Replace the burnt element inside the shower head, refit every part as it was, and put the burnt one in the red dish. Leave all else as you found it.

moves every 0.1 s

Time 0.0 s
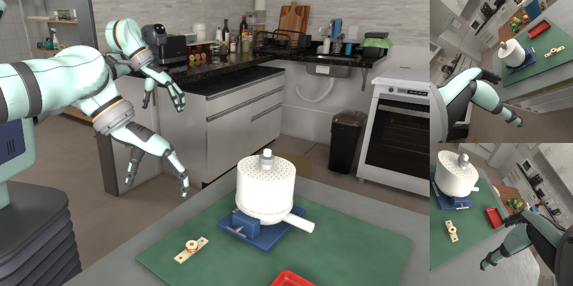C524 R474569361500600500597500474080t513490603i518589604m503590605e402528310 L464561448500600500403500526081t513510603i518411604m503410605e428539525

R499498500 L499498500
R499492500
R498482499
R498477499 L498499499
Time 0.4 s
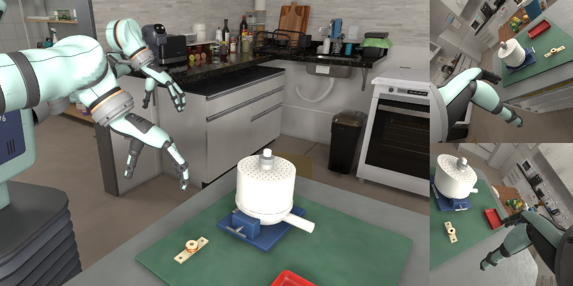C524 R474564361500600500597500474080t513490603i518589604m503590605e402526311 L465561448500600500403500526081t513510603i518411604m503410605e428539525

R498477500
R498484500
hold
R499498499
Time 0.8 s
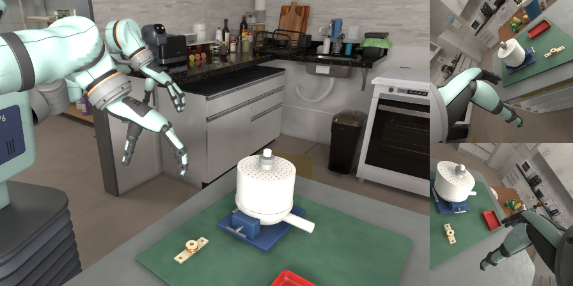C524 R474559361500600500597500474080t513490603i518589604m503590605e401523312 L464561448500600500403500526081t513510603i518411604m503410605e428539524

hold
hold
hold
L498498500
R498497499
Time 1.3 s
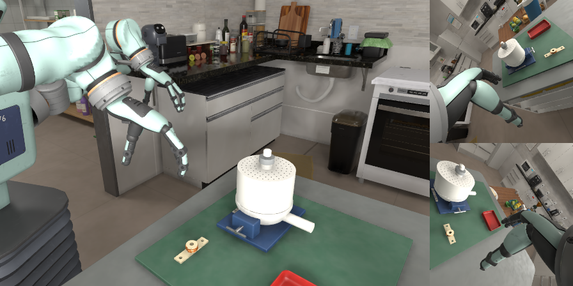C524 R474559361500600500597500474080t513490603i518589604m503590605e401523312 L464561448500600500403500526081t513510603i518411604m503410605e428539525

hold
R498498499
hold
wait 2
B502505497
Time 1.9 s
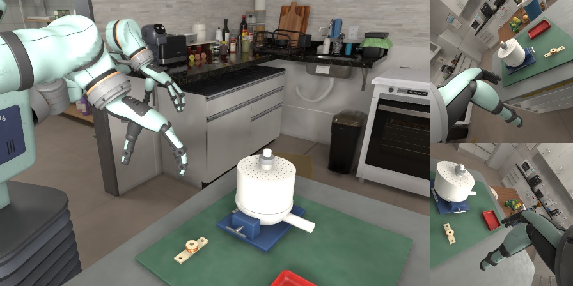C524 R474559361500600500597500474080t513490603i518589604m503590605e401523312 L464561448500600500403500526081t513510603i518411604m503410605e428539525

B505513492
B508521486
B511529481
B514537476
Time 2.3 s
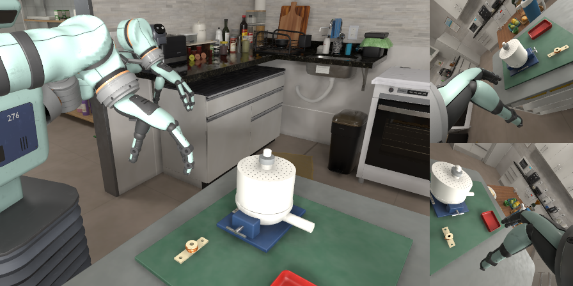C524 R478559363500600500595500469080t513490603i518589604m503590605e402523317 L472561451500600500405500531081t513510603i518411604m503410605e438539529

B517544472
B519550468
B522555464
B523558462
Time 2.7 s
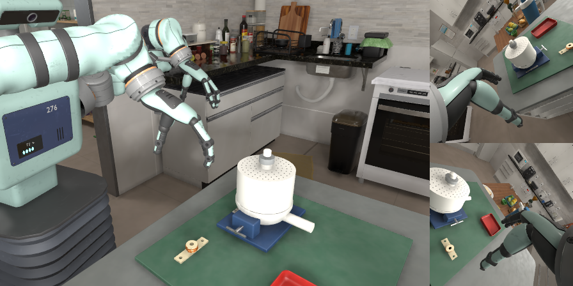C524 R486558370500600500592500460080t513490603i518589604m503590605e406523331 L490561458500600500409500540081t513510603i518411604m503410605e463539538

B524561460
B525562460
B525562460
B524561460
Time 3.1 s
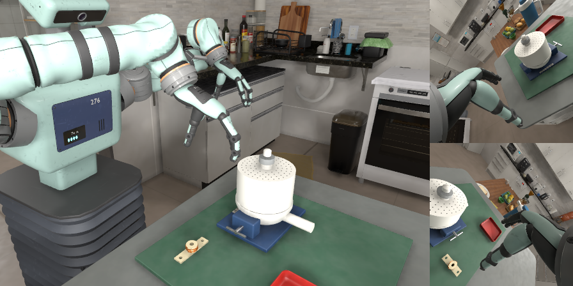C524 R499559377500600500586500449080t513490603i518589604m503590605e413523348 L513561463500600500414500552081t513510603i518411604m503410605e495539546

B524559461
B522555464
B520550467
B517544471
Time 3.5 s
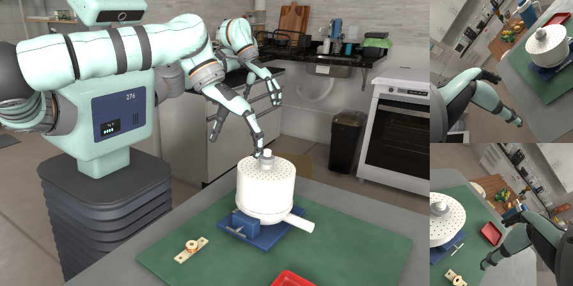C524 R509559381500600500580500439080t513490603i518589604m503590605e421523361 L533561465499600500421500561081t513510603i518411604m503410605e525539549

B515538476
B512531480
B508522485
B505514491
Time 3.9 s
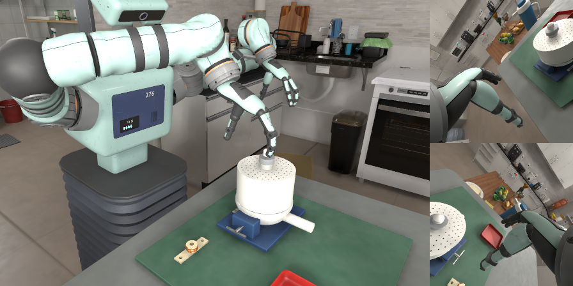C524 R515559383499600500576500435080t513490603i518589604m503590605e426523369 L544562465499600500424500565081t513510603i518411604m503410605e542539549

hold
hold
hold
hold
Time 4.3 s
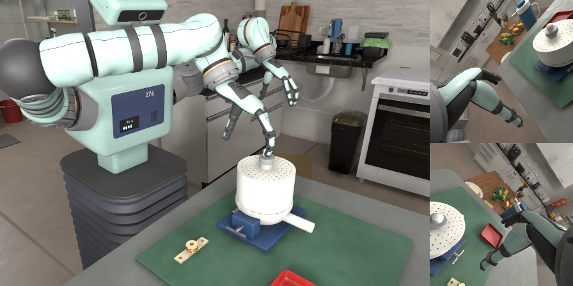C524 R514558382500600500576500435080t513490603i518589604m503590605e427523370 L543561465500600500424500565081t513510603i518411604m503410605e544539550

hold
hold
hold
hold
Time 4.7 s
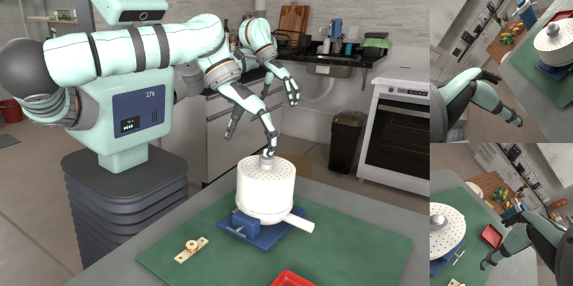C524 R515559383500600500576500435080t513490603i518589604m503590605e427523370 L544561465500600500424500565081t513510603i518411604m503410605e544539550

hold
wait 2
Li501500500m501500500
Li502500500
Lm502500500
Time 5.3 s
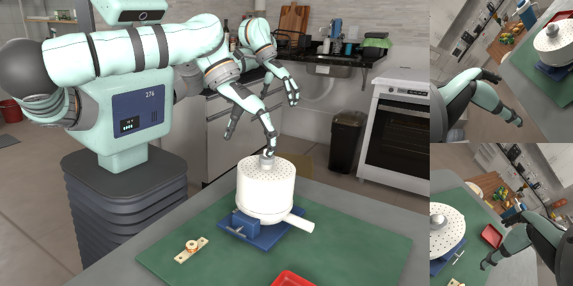C524 R515559382500600500576500435080t513490603i518589604m503590605e427523370 L544561465500600500424500565081t513510603i519411604m504410605e544539550

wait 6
Ri501500500m501500500
Ri502500500
Rm502500500
hold
hold
hold
hold
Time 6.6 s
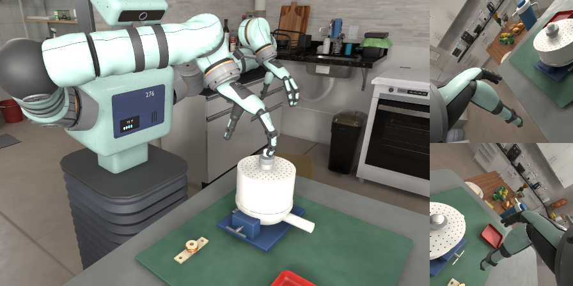C524 R515559382500600500576500435080t513490603i520589604m506590605e427523370 L544561465500600500424500565081t513510603i520411604m506411605e544539550

R487501494500503500500t500502501i500495501m500497500 L496499489500505500500t500498501i500505501m500503500
R474504486500506500500t500508501i500492501m500492500 L492499476500510500500t500492501i500511501m500508500
R463507479500508500500t500511501m500489500 L489499466500514500500t500488501i500514501m500512500
R458508475500509500500i500495500m500495500 L487499459500517499500t500489501i500512500m500512500
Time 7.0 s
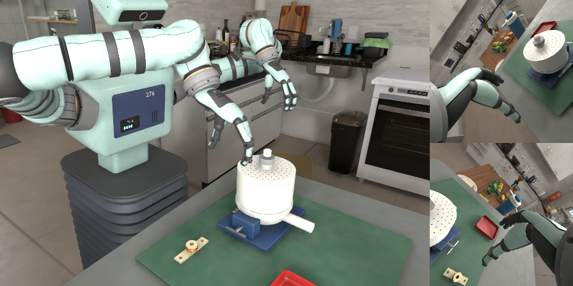C524 R503561376500600500569500428071t513497604i520581605m505581605e418523366 L541561454499600500436499577068t513502605i520424606m506420605e548542540

R463506480500508500500t500502500i500496500m500496500 L487499457500518499500t500491500i500511500m500512500
R473504486500506500500t500499499 L487500458499519500500t500495499i500511500m500512500
R486501494500504500500t500499499m500498500 L488500458499519500500t500497498i500511500m500512500e505518454
Ri500499500 L489500459499518500500t500492499i500511500m500512500e502519454
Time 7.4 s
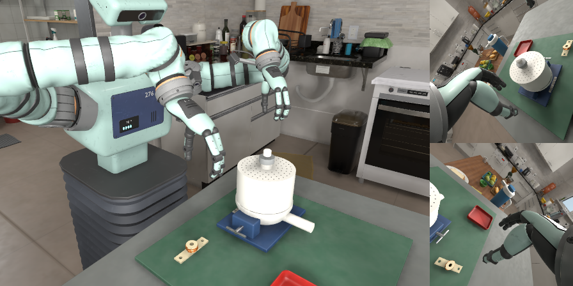C524 R493563370501600500563499423066t513499605i520578605m505578605e407524364 L536562436500600501458499591047t513495605i520436606m505433605e551548521

R500499501500500501500t500505501i500497500m500497500 L489500459499518500500t500489500i500506500m500505500e498517454
Rt500499500i501500500m500499500 L488500458499518499500t500488500i500504500m500505500
Rt500504500i500498500m500498500 L487499458499518499500t500493500m500501500
Rt500499499i500501500m500501500 L488499461499518500500t500498499i500503499m500504499
